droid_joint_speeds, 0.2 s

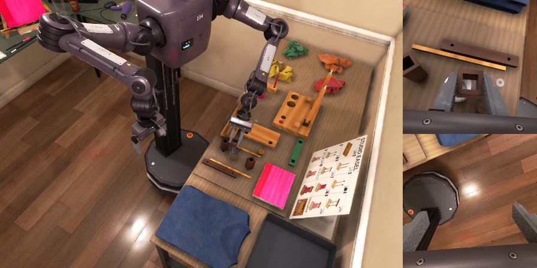R joints 13 119 -20 130 -68 18 125, 322 -402 1147, 0 0 -100, 0 -100 0, 110. L joints 68 34 -110 95 -21 -10 -106, 459 -26 919, 21 -59 -78, -91 -42 7, 31. Torso joints 886. Base. Camera 865 -723 2000, -41 45 -80, 71 70 3

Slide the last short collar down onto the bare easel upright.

[0.00, 0.00, 0.00, 0.00, 0.00, 0.00, 0.00, 0.00, 0.18, 0.72, 0.09, 0.56, -0.15, -0.39, 0.59, 1.00, 0.000, 0.000, 0.000, 0.00]
